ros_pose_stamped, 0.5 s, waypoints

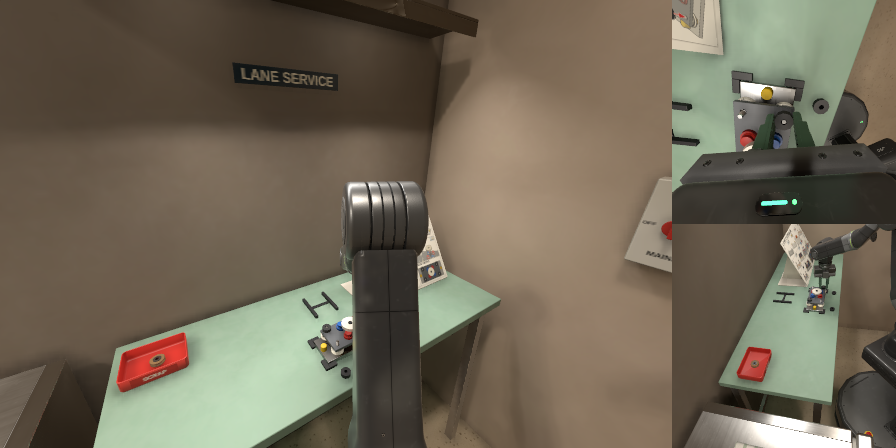R 546 100 58, 0 0 -100, -49 -87 0, 25. Base. Camera -79 27 606, 90 27 -35, 29 -96 0
pose: {position: {x: 0.5463, y: 0.1001, z: 0.0577}, orientation: {x: 0.968, y: -0.251, z: 0.001, w: 0.001}}
gripper: {position: 0.0251}
base: {forward: 0.0000, left: 0.0000, turn_left: 0.000}

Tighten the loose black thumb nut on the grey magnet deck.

pose: {position: {x: 0.5463, y: 0.1002, z: 0.0580}, orientation: {x: 0.805, y: -0.593, z: 0.002, w: -0.002}}
gripper: {position: 0.0000}
base: {forward: 0.0000, left: 0.0001, turn_left: 0.000}
